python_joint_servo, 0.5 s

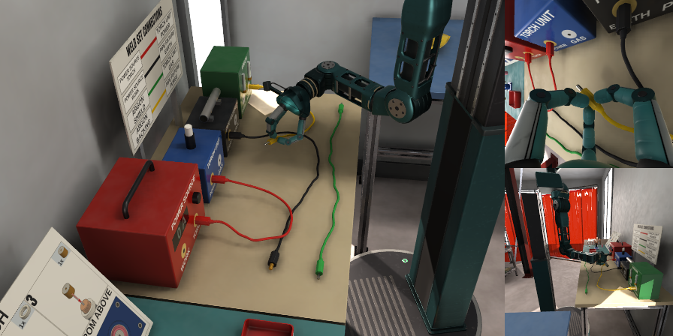R joints 54 -6 98 83 -89 90, 409 -99 75, 58 37 -73, -58 -43 -68, 13, tips 0 -9 133, 15 9 137, -15 9 136. Torso joints 789. Base. Camera 543 1099 943, -5 -78 -62, -99 10 -5
arm.servo_j([0.947, -0.098, 1.704, 1.452, -1.553, 1.572])
arm.gripper.move(0.013)
arm.move_thumb(0.000, -0.009, 0.133)
arm.move_index(0.015, 0.009, 0.137)
arm.move_middle(-0.015, 0.009, 0.136)
torso.move(0.789)
base.move(0.000, 0.000, 0.000)

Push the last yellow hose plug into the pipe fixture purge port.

arm.servo_j([1.008, -0.163, 1.714, 1.538, -1.112, 1.533])
arm.gripper.move(0.000)
arm.move_thumb(0.000, -0.009, 0.134)
arm.move_index(0.002, 0.004, 0.128)
arm.move_middle(-0.003, 0.004, 0.127)
